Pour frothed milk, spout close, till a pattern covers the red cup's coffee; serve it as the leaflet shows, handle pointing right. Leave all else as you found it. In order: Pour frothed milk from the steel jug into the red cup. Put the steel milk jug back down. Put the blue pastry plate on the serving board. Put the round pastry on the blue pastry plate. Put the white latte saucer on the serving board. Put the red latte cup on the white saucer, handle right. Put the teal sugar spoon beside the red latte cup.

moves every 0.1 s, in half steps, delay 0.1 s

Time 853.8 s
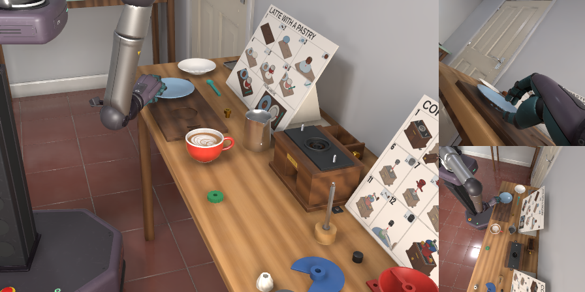C530 R455665611535559573524419553018t514528625i524561625m506562625r490540566l479539560e453574558

R509438553479490484500t501497499i500507500m500507500
R532446589474486480500t501499500i500504500m500504500
R556460615468484475500t500490500i500511500m500511500
R575470629466482473500t500495500i500506500m500506500
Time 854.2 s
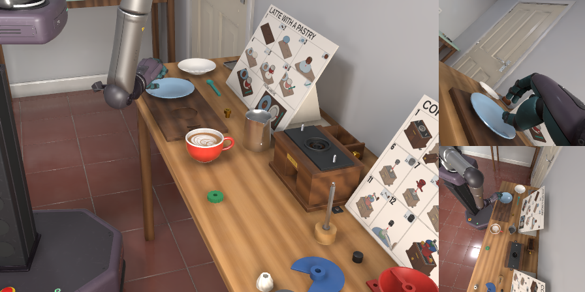C530 R457656620536564568514424564024t515527625i524566625m506567625r490540566l479539560e455560563

R587478634464482471500t500489500i500511500m500510500
R595482633464482471500t500494500i500506500
R599484631464484471500t500490500i500509500m500510500
R601488627464484471500t500486500i500511500m500513500
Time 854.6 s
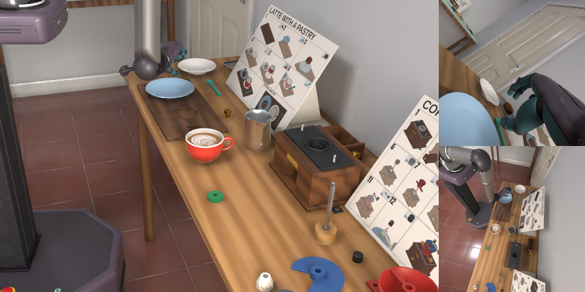C530 R472653641541571558495438578046t515517625i524578625m506578626r490540566l479539560e457547582

R604490625464484471500t500490500m500509500
R606494624464484471500t500483500i500517500m500516500
R608496622464484471500m500513500
R610500620466484471500
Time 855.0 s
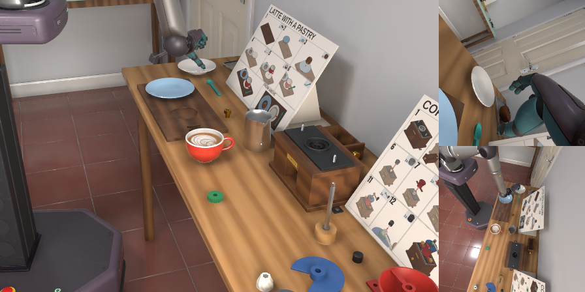C530 R490653662547574548478457588082t515498625i524595626m507595626r490540566l479539560e454540600

R612504616464484471500
R615508612464484471500
R612512602466484471500
R607516590468484473500
